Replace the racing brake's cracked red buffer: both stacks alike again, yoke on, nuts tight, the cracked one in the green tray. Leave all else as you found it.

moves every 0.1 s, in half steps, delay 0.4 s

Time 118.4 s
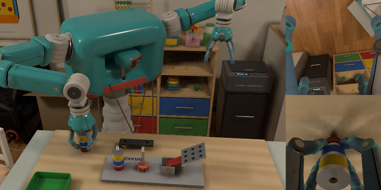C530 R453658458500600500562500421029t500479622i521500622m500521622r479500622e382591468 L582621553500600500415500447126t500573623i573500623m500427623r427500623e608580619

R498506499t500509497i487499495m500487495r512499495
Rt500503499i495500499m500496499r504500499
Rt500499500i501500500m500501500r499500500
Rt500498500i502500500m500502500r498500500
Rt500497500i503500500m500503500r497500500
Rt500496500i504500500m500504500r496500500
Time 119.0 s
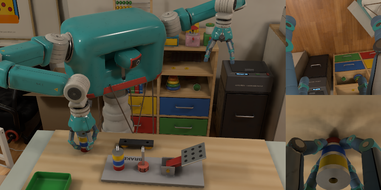C530 R453659458500600500562500421028t500479622i521500622m500521622r480500622e382591468 L582621553500600500415500447126t500573623i573500623m500427623r427500623e608580619

Rt500495500i506500500m500505500r494500500
Ri504500500m500505500
Rr496500501
Rt500498501
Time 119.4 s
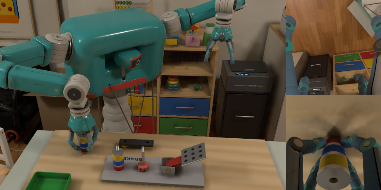C530 R453659458500600500562500421034t500476623i524500622m500523623r477500622e382591468 L582621553500600500415500447126t500573623i573500623m500427623r427500623e608580619

R499494502
R499480502
R499462502i501500501
R499446502
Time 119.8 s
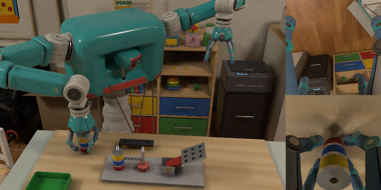C530 R453659458500600500562500421044t500472623i529500623m500529623r471500623e382591468 L582621553500600500415500447126t500573623i573500623m500427623r427500623e608580619

R502434501
R505426499
R513424494t500502499i498500499r501500499
R537430481t500501500i499500500m500499501r501500500e539476489
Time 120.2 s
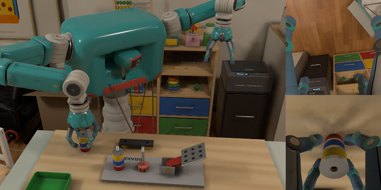C530 R453654458500600500562500421046t500470624i530500623m500529623r470500623e382590468 L582621553500600500415500447126t500573623i573500623m500427623r427500623e608580619

R563438466t500501500e569478479
R581456458
R589474453
R593482451
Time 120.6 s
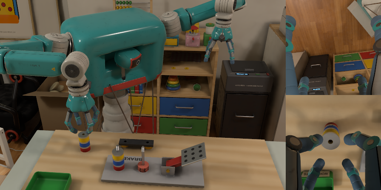C530 R455638456500600500562500421045t500471623i529500623m500529623r471500623e382585469 L582621553500600500415500447126t500573623i573500623m500427623r427500623e608580619

R594484449
R594486449
R593490451
R582502456
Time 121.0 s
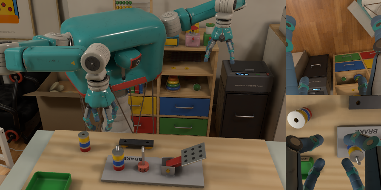C530 R473630446500600501562501421044t500471623i529500623m500529624r471500623e400583464 L582621553500600500415500447126t500573623i573500623m500427623r427500623e608580619

R568514464
R541526475
R515530490
R502520497498500499500
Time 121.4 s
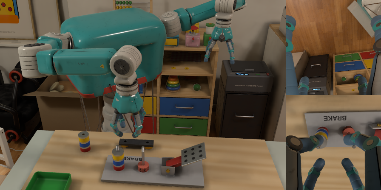C530 R494628435500600501562501421044t500471623i529500623m500528624r471500623e425584462 L582621553500600500415500447126t500573623i573500623m500427623r427500623e608580619

hold
hold
hold
hold
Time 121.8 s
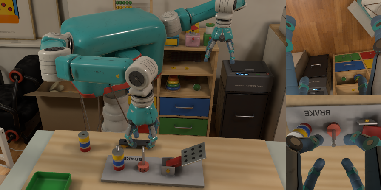C530 R502634431500600500562501421044t500471623i529500623m500528624r471500623e438588464 L582621553500600500415500447126t500573623i573500623m500427623r427500623e608580619

hold
R499512502e498502499
R497530501e495508497
R497546501
R499558502
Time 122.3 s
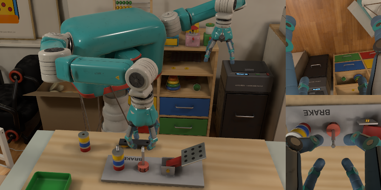C530 R502635431500600500562500421044t500471623i529500623m500528624r471500623e438589464 L582621553500600500415500447126t500573623i573500623m500427623r427500623e608580619

R499566502
R499564502
R499550502
R499534502t500505500i495500500m500495500r504500500
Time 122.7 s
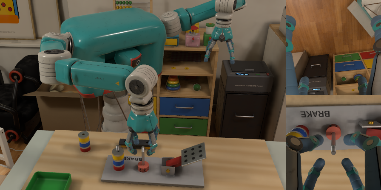C530 R502641431500600500562500421044t500471623i529500623m500528624r471500623e437591463 L582621553500600500415500447126t500573623i573500623m500427623r427500623e608580619

R499516502t500510500i489500500m500494500r510500500
Rt500505500i494500500m500494500r505500500
Rt500506500i494500500m500494500r506500500
Rt500503498i495500498m500495498r504500498
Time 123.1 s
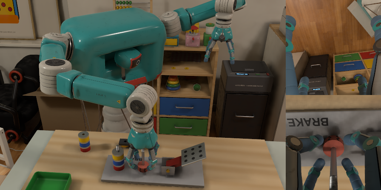C530 R502655431500600500562500421044t500471623i529500623m500528624r471500623e436598462 L582621553500600500415500447126t500573623i573500623m500427623r427500623e608580619

Rt500507497i489500496m500490496r510500496
Rt500510495i484500493m500485493r515500493
Rt500511495i483500492m500484492r516500493
Rt500511495m500484492r516500493
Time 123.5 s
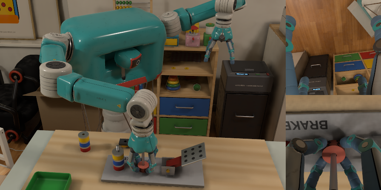C530 R502658431500600500562500421032t500478624i523500624m500523624r477500624e436599462 L582621553500600500415500447126t500573623i573500623m500427623r427500623e608580619

Ri483500491m500484492
Rt500511495m500484492r516500492
Rt500512495i483500491m500483492r517500492
hold
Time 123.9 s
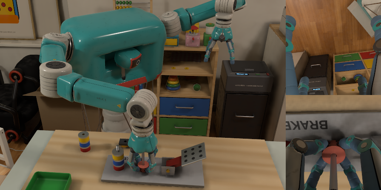C530 R502657431500600500562500421028t500480623i521500623m500521623r479500623e436599462 L582621553500600500415500447126t500573623i573500623m500427623r427500623e608580619

R500494500t500512494i482500491r518500491
R500480500t500513494i481500491m500482491
R499460502r519500491
R499440502t500514493i479500489m500479490r521500489
R499426502t500515493i478500489m500479489e501458505
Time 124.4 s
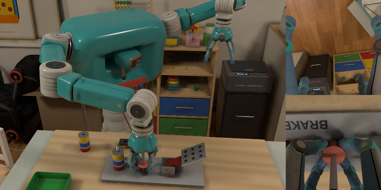C530 R502657431500600500562500421027t500480623i520500623m500521623r480500622e436599462 L582621553500600500415500447126t500573623i573500623m500427623r427500623e608580619

R500420500
R496422500
R480432495
R460442490
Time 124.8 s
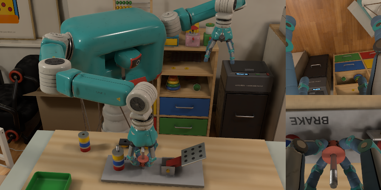C530 R502650431500600500562500421027t500480623i520500623m500521623r480500622e436596462 L582621553500600500415500447126t500573623i573500623m500427623r427500623e608580619

R430460484
R406476478
R394490474
R393496473e410492497
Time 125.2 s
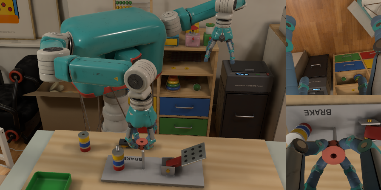C530 R500634430500600500562500421027t500481623i520500623m500521622r480500622e436587464 L582621553500600500415500447126t500573623i573500623m500427623r427500623e608580619

R393496473
R394496474
R393498473
R394500474
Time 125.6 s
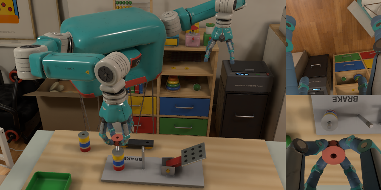C530 R482628425500600500562500421027t500481623i520500623m500521622r480500622e419585462 L582621553500600500415500447126t500573623i573500623m500427623r427500623e608580619

R398514476
R407532476
R430558481
R455576489e470518507
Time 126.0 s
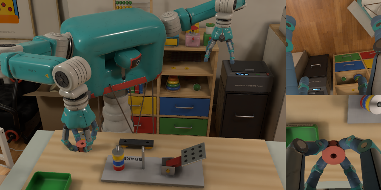C530 R458628419500600500562500421027t500481623i520500623m500521622r480500622e401584463 L582621553500600500415500447126t500573623i573500623m500427623r427500623e608580619

R477568495e486520501
R491546499e494518499
R499524502
hold
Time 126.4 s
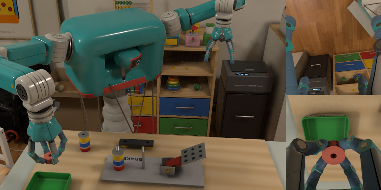C530 R438636414500600500562500421027t500481623i520500623m500521622r480500622e388588466 L582621553500600500415500447126t500573623i573500623m500427623r427500623e608580619

hold
hold
R499512495500498500500
R497526489500496500500
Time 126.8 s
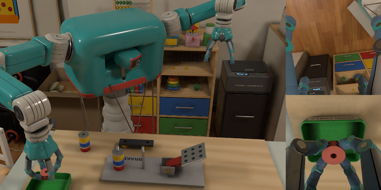C530 R435648413500600500562500421027t500481623i520500623m500521622r480500622e385591466 L582621553500600500415500447126t500573623i573500623m500427623r427500623e608580619

R498536492
R499538497
R499534502
R499528502t500511495i483500492m500484493r516500492
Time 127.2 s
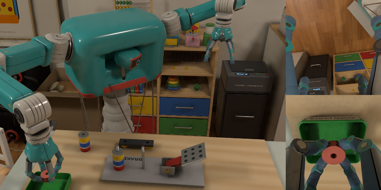C530 R435650412500600500563500422027t500481623i520500623m500521622r480500622e386592466 L582621553500600500415500447126t500573623i573500623m500427623r427500623e608580619

R499516502t500504498i494500498m500494498r506500498
R499506502t500499500i501500500m500501500r499500500
Rt500498500i502500500m500502500r498500500
Rt500497500i503500500m500503500r497500500
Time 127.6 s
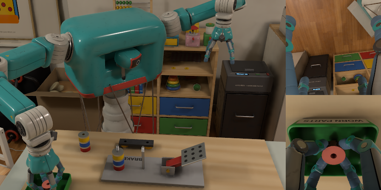C530 R435659412500600500563500422027t500481623i520500623m500521622r480500622e387596465 L582621553500600500415500447126t500573623i573500623m500427623r427500623e608580619

Rt500496500i503500500m500503500r497500500
Rt500497500i504500500m500503500r497500500
Rm500503500
Ri503500500m500503500r499500500
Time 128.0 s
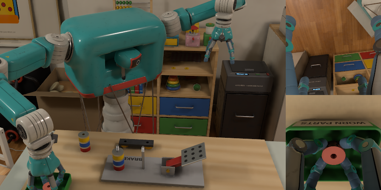C530 R435660412500600500563500422031t500478623i522500623m500523623r478500623e387597465 L582621553500600500415500447126t500573623i573500623m500427623r427500623e608580619

hold
Ri502500500m500502500
R499494502
R499482502i501500500
R500468500t500499500m500499500
R501456503r499500500
R501452510t500496500i503500500m500502500r496500500
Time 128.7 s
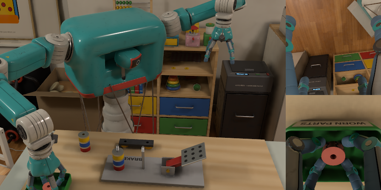C530 R435660412500600500563500422038t500475623i526500623m500527623r475500623e387597465 L582621553500600500415500447126t500573623i573500623m500427623r427500623e608580619

R509454531
R519458554t500497500e480472514
R527464572
R531470584
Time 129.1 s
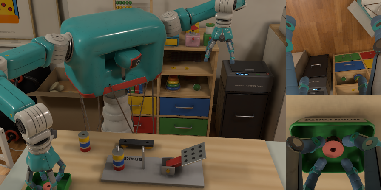C530 R435655412500600500563500422039t500474623i527500623m500527623r475500623e386595466 L582621553500600500415500447126t500573623i573500623m500427623r427500623e608580619

R532474590
R532476590
R533476588
R533478588500502500500
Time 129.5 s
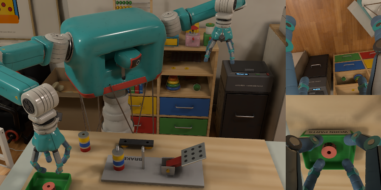C530 R439646422500600500563500422045t500471623i530500623m500529623r471500623e383589468 L582621553500600500415500447126t500573623i573500623m500427623r427500623e608580619

R529486583
R527496572e505492499
R519508546e508492498
R509516524e507500497
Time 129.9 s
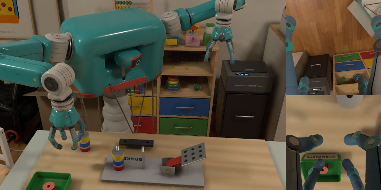C530 R447641442500600499563500422045t500471623i530500623m500529623r471500623e380586470 L582621553500600500415500447126t500573623i573500623m500427623r427500623e608580619

R501512510
hold
hold
hold
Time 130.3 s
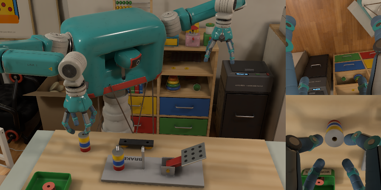C530 R453640457500600499562499422045t500471623i530500623m500529623r471500623e381584470 L582621553500600500415500447126t500573623i573500623m500427623r427500623e608580619

R500510500
R500522500
R499536502
R499548502
